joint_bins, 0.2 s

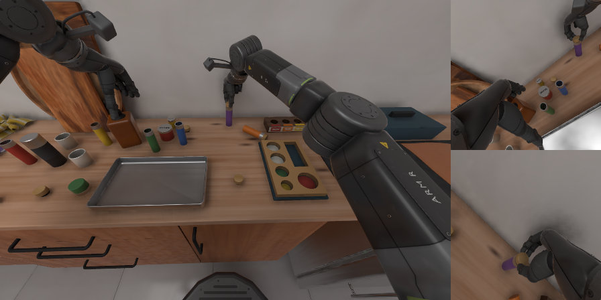R joints 106 1 -81 36 -107 68 -156, 727 -17 112, 0 0 -100, 98 21 0, 22, tips 16 28 124, 24 66 125, 6 64 125, -10 43 56, -22 42 51. L joints 107 53 -62 101 75 -98 42, 527 273 214, 0 0 -100, -100 0 0, 96, tips 15 12 123, 21 -106 124, 4 -106 125, -13 -107 122, -28 -104 102. Torso joints 206. Base. Head 0 37. Camera 146 2 411, 71 0 -71, 0 -100 0

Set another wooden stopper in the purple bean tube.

128 128 128 127 128 128 127 18 128 128 128 128 128 128 128 128 128 128 128 128 128 128 128 128 128 128 128 128 128 128 255 128 128 128 128 128 128 128 128 128 128 128 128 128 128 128 128 128 128 128 128 128
